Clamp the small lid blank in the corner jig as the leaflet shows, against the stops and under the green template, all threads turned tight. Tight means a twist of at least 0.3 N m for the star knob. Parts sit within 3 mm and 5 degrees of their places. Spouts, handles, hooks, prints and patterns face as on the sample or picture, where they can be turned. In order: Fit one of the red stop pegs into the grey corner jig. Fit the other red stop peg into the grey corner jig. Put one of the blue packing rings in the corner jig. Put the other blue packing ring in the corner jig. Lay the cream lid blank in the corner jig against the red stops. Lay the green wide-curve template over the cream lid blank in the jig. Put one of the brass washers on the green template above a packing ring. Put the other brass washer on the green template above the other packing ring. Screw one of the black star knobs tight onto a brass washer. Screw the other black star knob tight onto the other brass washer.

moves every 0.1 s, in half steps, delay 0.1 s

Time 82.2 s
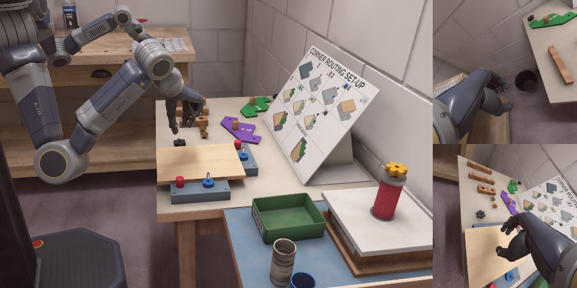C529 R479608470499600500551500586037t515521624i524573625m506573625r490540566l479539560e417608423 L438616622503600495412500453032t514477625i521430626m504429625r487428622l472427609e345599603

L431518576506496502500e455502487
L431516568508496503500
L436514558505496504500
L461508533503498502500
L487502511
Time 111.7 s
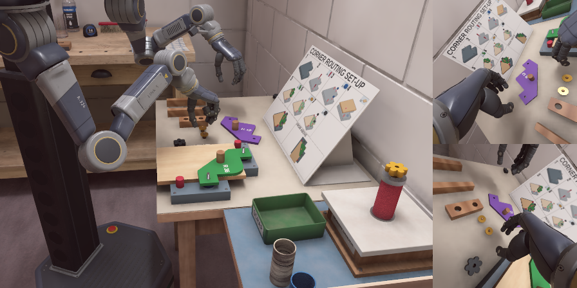C529 R491624511500600499579501561037t515521624i524573625m506573625r490540566l479539560e436608433 L511606560501600495413503549037t515479624i521427625m504427625r487427622l472425609e431596606

R503526534502498498500 L506488600504508500500e508520480
R500518512 L504488600504508500500e522518482
L504488598504508500500e522502498
L504490598504508500500
L504494594504508500500
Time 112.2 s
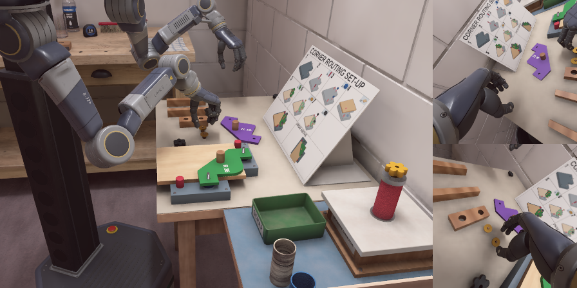C529 R492629519500600500578500562037t515521624i524573625m506573625r490540566l479539560e439607437 L513604586501600497417502555037t515479624i521427625m504427625r487427622l472425609e432599603

L501506568504506500500
L501516536
L500512514
hold
hold
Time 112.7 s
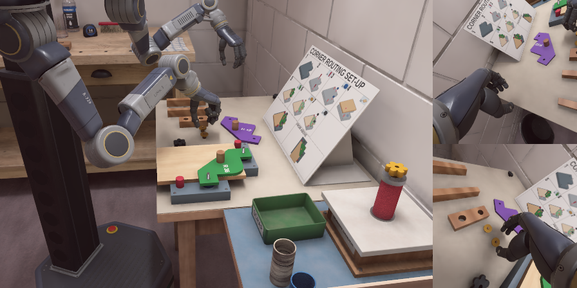C529 R492629519500600500578500562037t515521624i524573625m506573625r490540566l479539560e439607437 L514606602500600499419501559037t515479624i521427625m504427625r487427622l472425609e432596606

hold
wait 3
L496498494
hold
hold
hold
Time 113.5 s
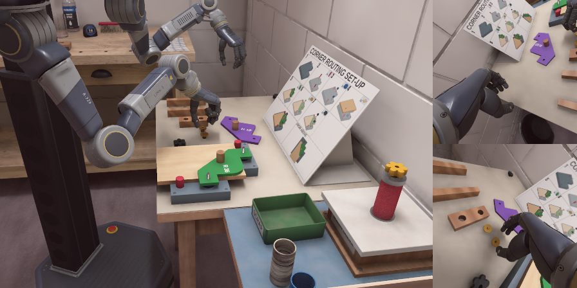C529 R492629519500600500578500562037t515521624i524573625m506573625r490540566l479539560e439607437 L514606601500600500419500559037t515479624i521427625m504427625r487427622l472425609e432596606

R498520498
R498540498
R498546498
R498538498500500500500
R498522498
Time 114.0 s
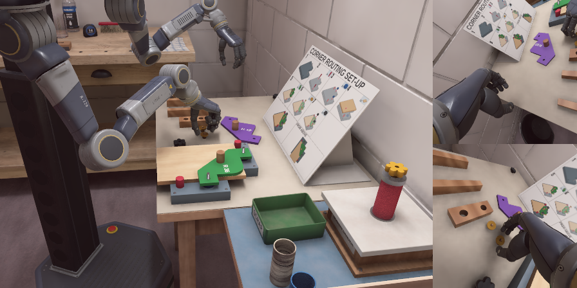C529 R492637519500600500578500562037t515521624i524573625m506573625r490540566l479539560e436609437 L514606601500600500419501559037t515479624i521427625m504427625r487427622l472425609e432596606

hold
R498500498
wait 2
R498498500500496500500t500504500i500496500m500496500
R498500500500494500500t500505500i500495500m500495500
R498500498500498500500i500495500m500495500
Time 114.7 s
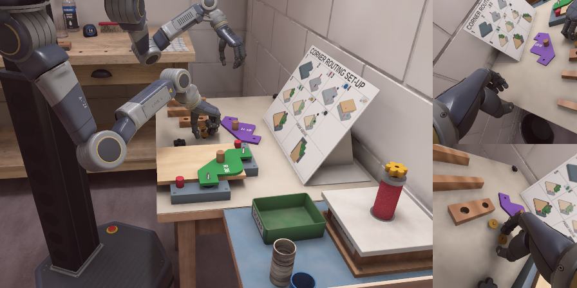C529 R492639519500600500577500563035t515522624i524572625m506572625r490540566l479539560e434610437 L514606601500600500419501559037t515479624i521427625m504427625r487427622l472425609e432596606

R498498498500502500500t500504500i500495500m500495500
Rt500503500i500495500m500495500
R498498500500502500500t500503500i500495500m500495500
Rt500503500i500495500m500495500
R498500498500500500500t500499500i500495500m500501500
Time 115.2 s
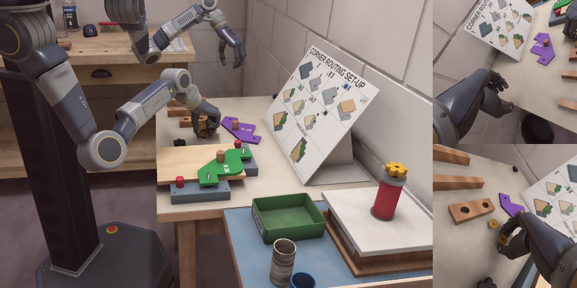C529 R492639519500600500577500563022t515527624i524564625m506564625r490540566l479539560e434610437 L514606601500600500419501559037t515479624i521427625m504427625r487427622l472425609e432596606

Rt500501500i500499500m500499500
Rt500507499i499498499m500497499r500500499l500500499
Rr500500497l501500497
Rt500506499
Rt500506498r500500497l501500497
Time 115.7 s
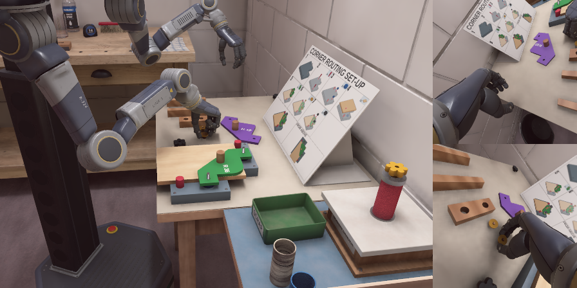C529 R492639518500600500577500563020t515528625i524562625m506563626r490540565l479539559e434610437 L514606601500600500419501559037t515479624i521427625m504427625r487427622l472425609e432596606

R498498500500502500500r500500497l500500498
R498490500r500500497l500500498e508494498
R498480498l500501498e512490496
R500472496
R504468490r500501499l500501499 L496498498
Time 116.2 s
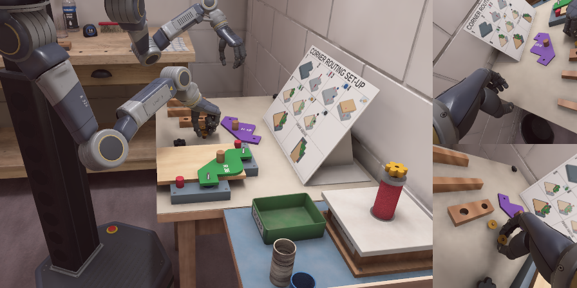C529 R492637518500600500578500562020t515528624i524562625m506563626r490540561l479539555e436609437 L514606601500600500419501559037t515479624i521427625m504427625r487427622l472425609e432596606

R519466468500506500500
R537464441500510500500
R544466427500512500500m500496498r499501499
R550468421500514500500
R552470421500514500500
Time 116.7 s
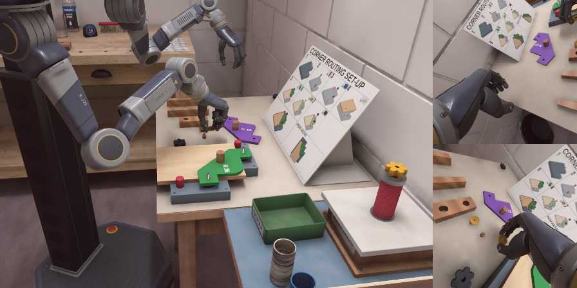C529 R500628507500600500582500557020t515528624i524562625m507563626r490541560l479540554e438607433 L514606601500600500419501559037t515479624i521427625m504427625r487427622l472425609e432596606

R550470421500514500500r500501499l500500499e511482470
R550470421500514500500i500497499e513480470
R550470421500514498500e513480474
R550478421500514498500
R546490427500512500500t501507499
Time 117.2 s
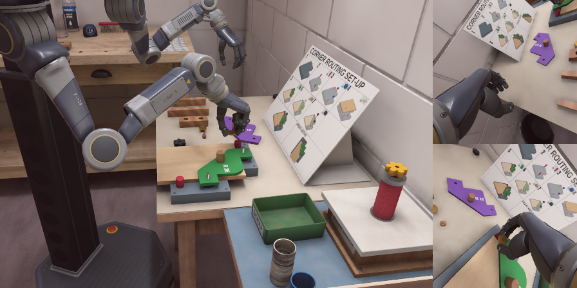C529 R514620486500600500589500546020t515528624i524562625m507563625r490542558l478540553e440602425 L514606601500600500419501559037t515479624i521427625m504427625r487427622l472425609e432596606

R529512453500508500500r500500499
R508528482l500501499
R498522498t500508498
Rr500501499
R498500500i499497499
